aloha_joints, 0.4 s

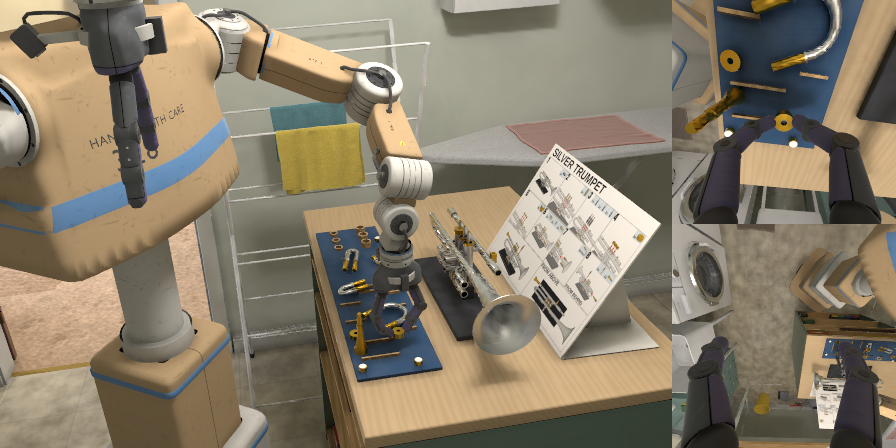R joints 163 27 -124 106 -84 61 28, 297 -260 568, 0 0 -100, -57 82 0, 126, tips 0 -74 146, 0 74 147. L joints 68 26 -106 79 -61 -15 7, 370 238 55, 0 0 -100, 71 70 0, 17, tips 0 17 145, 0 -17 146. Torso joints 718. Base. Camera 728 -716 784, -40 80 -44, 91 42 -6
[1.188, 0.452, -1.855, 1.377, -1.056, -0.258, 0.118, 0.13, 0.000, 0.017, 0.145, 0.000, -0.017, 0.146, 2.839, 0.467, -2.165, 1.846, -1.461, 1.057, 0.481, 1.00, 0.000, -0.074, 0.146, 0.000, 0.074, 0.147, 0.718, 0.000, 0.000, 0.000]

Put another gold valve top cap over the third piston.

[1.342, 0.646, -1.804, 1.485, -1.184, -0.149, 0.235, 0.01, 0.000, 0.006, 0.141, 0.000, 0.001, 0.139, 2.838, 0.469, -2.164, 1.849, -1.460, 1.055, 0.484, 1.00, 0.000, -0.074, 0.146, 0.000, 0.074, 0.147, 0.718, 0.000, 0.000, 0.000]
